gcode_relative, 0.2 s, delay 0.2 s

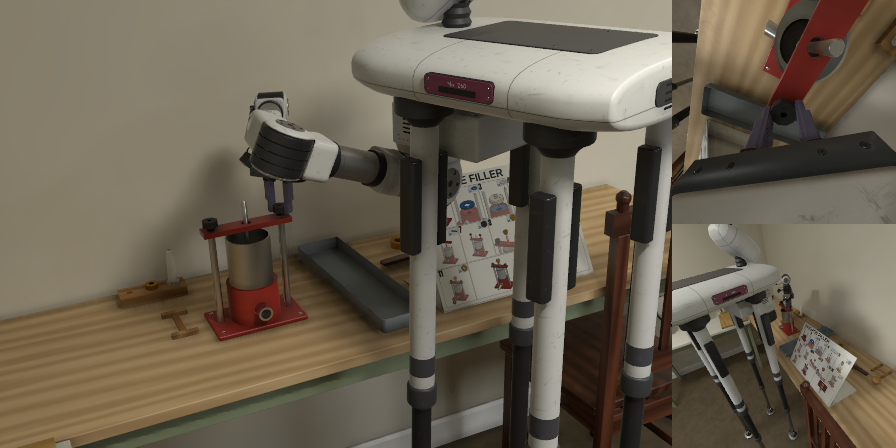R 564 129 257, 0 0 -100, 92 39 0, 31. Base. Camera -789 1124 894, 70 -60 -38, -66 -75 -5

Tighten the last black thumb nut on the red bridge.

G91 G1 X-0.3 Y-0.1 Z0.0 A0.0 B0.0 C-23.1 S20.3
